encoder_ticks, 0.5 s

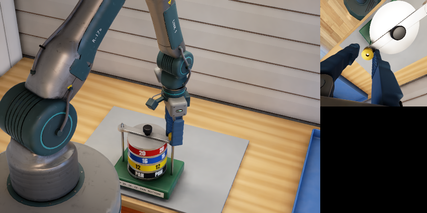R joints 39 41 121 -1 19 36, 381 -288 205, -1 0 -100, 96 28 -1, 37. Torso joints 392. Base. Camera -833 -267 1203, 80 1 -60, 3 -100 2
2495,2516,3420,2038,2259,2452,37,392,0,0,2048

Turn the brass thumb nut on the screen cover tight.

2496,2505,3453,2047,2235,1695,37,392,0,0,2048
